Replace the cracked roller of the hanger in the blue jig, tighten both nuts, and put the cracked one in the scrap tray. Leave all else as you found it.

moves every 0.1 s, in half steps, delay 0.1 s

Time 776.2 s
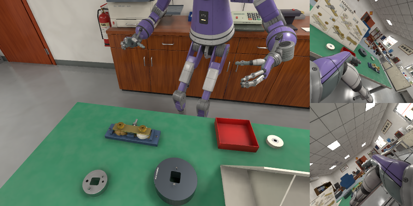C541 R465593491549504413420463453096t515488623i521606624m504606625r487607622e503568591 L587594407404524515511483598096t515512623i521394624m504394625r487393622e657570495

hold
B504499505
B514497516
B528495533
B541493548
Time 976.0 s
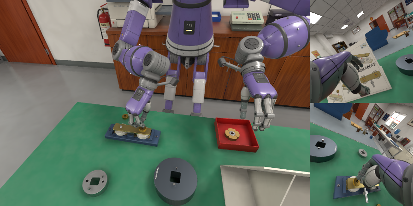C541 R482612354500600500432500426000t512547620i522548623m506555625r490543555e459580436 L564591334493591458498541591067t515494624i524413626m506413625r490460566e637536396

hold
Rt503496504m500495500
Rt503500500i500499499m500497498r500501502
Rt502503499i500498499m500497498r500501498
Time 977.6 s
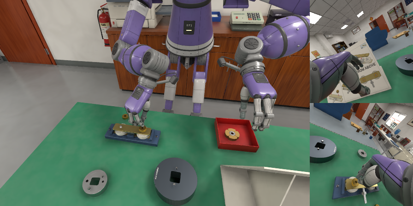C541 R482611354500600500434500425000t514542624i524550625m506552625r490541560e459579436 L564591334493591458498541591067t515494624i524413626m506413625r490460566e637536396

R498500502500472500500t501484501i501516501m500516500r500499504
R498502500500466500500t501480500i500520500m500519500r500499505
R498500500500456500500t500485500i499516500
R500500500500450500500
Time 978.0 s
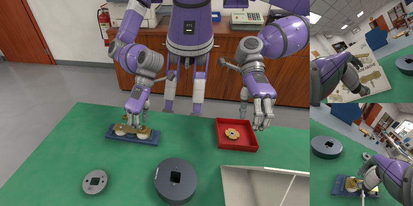C541 R482612354500600500455500411031t515524624i524569626m506570625r490540565e452578439 L564591334493591458498541591067t515494624i524413626m506413625r490460566e637536396

R500500500500450500500i500503500
R500500500500448498500
R500500500500448498500
R500500500500448500500e460470506
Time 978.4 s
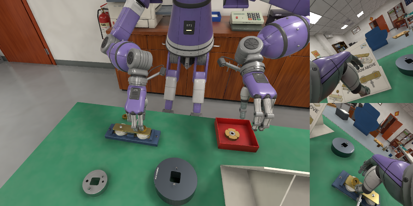C541 R482612354500600500491500400036t515521624i524572626m506572625r490540566e444574442 L564591334493591458498542591067t515494624i524413626m506413625r490460566e637536396

R500500500500448500500
R498500498500452498500
R498514500500470498500
R498528500500488500500
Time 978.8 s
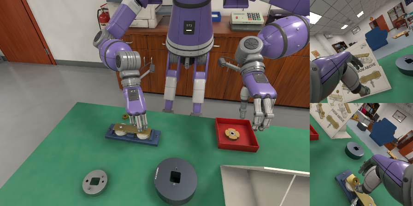C541 R482612354500600499523500403036t515521624i524572626m506572625r490540566e438569443 L564591334493591458498542591067t515494624i524413626m506413625r490460566e637536396

R502536502
R502532500
R500520500
R500508500
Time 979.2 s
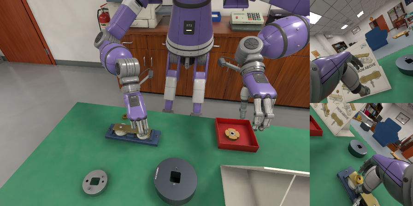C541 R482619354500600500524500403036t515521624i524572626m506572625r490540566e440571444 L564591334493591458498541591067t515494624i524413626m506413625r490460566e637536396

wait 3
R500502500500502500500t500506500i500494500m500495500
R500502500500504500500
R500500500500504500500t500506500i500494500m500495500
R500498500500504500500t500505500i500494500m500495500
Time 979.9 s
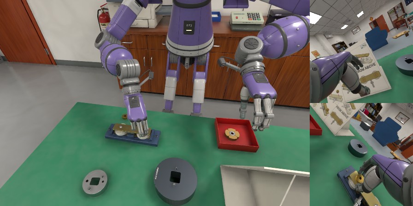C541 R482619354500600500522500402026t515526625i524567626m506568625r490540566e440571444 L564591334493591458498541591067t515494624i524413626m506413625r490460566e637536396

R500500500500506500500t500505500i500494500m500495500
R500500500500506500500t500499500i500499500m500495500
R500500500500508500500t500503499i499496499m500499500
R500500500500516500500t501511497i498492498m500497498r500500499
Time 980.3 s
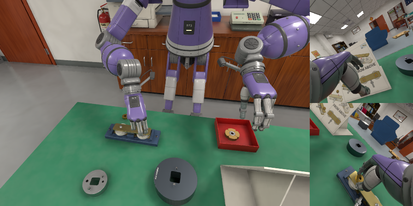C541 R482619354500600500518500402023t515527625i525565626m506563626r490540566e441572444 L564591334493591458498541591067t515494624i524413626m506413625r490460566e637536396

R500500500500546500500t502518495i498489497m500494497r500500497
R500500500500572500500
R500500500500580500500t504517495i498489497m499494498r500500497
R502500500500578500500t505519494i498488496m499494497r500500497
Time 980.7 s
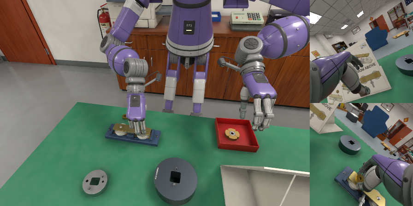C541 R482619354500600500482500402018t512530624i524564626m507562625r490540563e449578443 L564591334493591458498541591067t515494624i524413626m506413625r490460566e637536396

R502498498500574502500t508520494i498488496m499492497e562524474
R502498498498570502500t510521494i498488496r500500497
R502498498498546502500t512521494i497488496
Rt515520493m500495498r500501497
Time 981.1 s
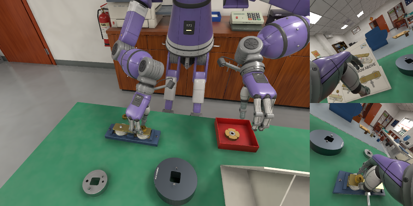C541 R482619354500600500437500423014t507532623i525562626m506559624r490540559e461583439 L564591334493591458498542591067t515494624i524413626m506413625r490460566e636536396

Rt516520493i497487495
hold
Rt515519494i497485495m500499500r500501499
hold
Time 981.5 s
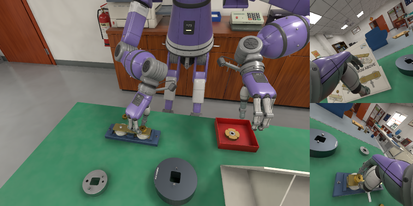C541 R481619355500600500434500425013t509533623i524563626m506557623r490542557e461583439 L564591334493591458498542591067t515494624i524413626m506413625r490460566e637536396

hold
Rt516519493r500501499
Rt512515495i498488496
Rt504505499i499496499m500499500
Rt500499500i500501500m500501500r500499501
Rt500499500i500502500m500502500
R506498496t502499500i500502500m500503500
Rt502499500i500503500m500503500
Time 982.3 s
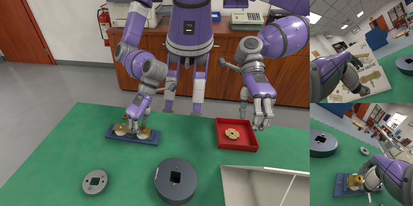C541 R482619354500600500434500425017t507530623i524565626m506559624r490542557e461583439 L564591334493591458498542591067t515494624i524413626m506413625r490460566e637536396

Rt504495500i500505500m500506500r500500501
Rt507490501i500508500m500513501r500499505
Rt509490501i500506500r500499505
R500500500t505495500m501506501r500499506
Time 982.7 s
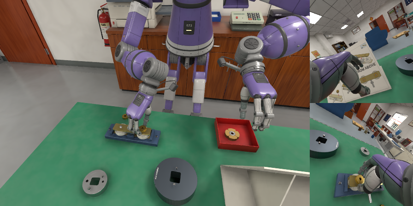C541 R482619354500600500434500425033t512522624i524572626m506570624r490541560e461582439 L564591334493591458498541591067t515494624i524413626m506413625r490460566e637536396

Rt502500500i500500499r500499505
Rt500502500
Rr500500502
hold
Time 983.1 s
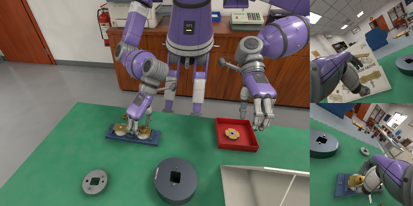C541 R482619354500600500434500425037t515521624i524573625m507573625r490540566e461582439 L564591334493591458498541591067t515494624i524413626m506413625r490460566e637536396

hold
R500498500
R500494500
R498474502500496500500
R496456506500488500500
R488462514502468500500
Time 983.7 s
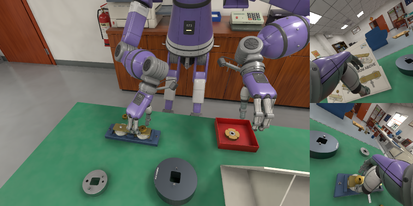C541 R482615355500600499436499423037t515521624i524573625m507573625r490540566e459582439 L564591334493591458498541591067t515494624i524413626m506413625r490460566e637536396

R480484524502446500500e428478540
R474498530500432500500e412470554
R474500532500428498500
R476502534502428498500
